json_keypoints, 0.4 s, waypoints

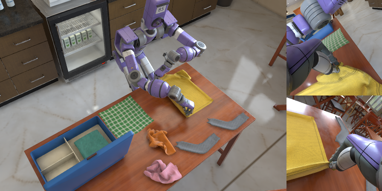R 713 -128 65, 2 2 -100, 69 73 2, 0, tips 15 37 125, 20 49 125, 4 47 126, -13 47 122. L 395 -137 96, 2 -18 -98, -8 98 -18, 0, tips 15 -38 126, 22 -53 126, 4 -52 127, -13 -47 122. Base. Camera 1343 -1045 1486, -49 41 -77, 61 79 3
{"right": {"points": [710.8, -129.4, 185.4, 706.1, -134.8, 65.2, 719.8, -120.3, 65.6], "thumb": [15.0, 37.0, 125.3], "index": [20.5, 49.0, 125.1], "middle": [4.1, 46.9, 125.6], "ring": [-12.7, 47.0, 121.8]}, "left": {"points": [392.8, -114.8, 213.5, 394.3, -127.0, 93.7, 396.0, -146.6, 97.4], "thumb": [15.0, -37.8, 125.7], "index": [21.8, -52.8, 126.2], "middle": [4.0, -51.7, 126.5], "ring": [-12.6, -47.1, 121.9]}, "base": [0.0, 0.0, 0.000]}

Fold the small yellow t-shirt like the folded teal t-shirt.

{"right": {"points": [711.6, -106.7, 189.4, 706.8, -111.9, 69.2, 720.6, -97.4, 69.7], "thumb": [16.2, 53.2, 119.7], "index": [19.8, 40.4, 121.6], "middle": [4.0, 43.6, 123.9], "ring": [-12.7, 47.2, 121.6]}, "left": {"points": [391.8, -65.3, 217.7, 393.9, -87.9, 99.5, 395.8, -107.1, 104.9], "thumb": [16.5, -55.3, 119.8], "index": [20.6, -44.1, 123.0], "middle": [4.5, -45.5, 123.5], "ring": [-12.6, -47.1, 121.7]}, "base": [-0.5, 0.0, 0.000]}
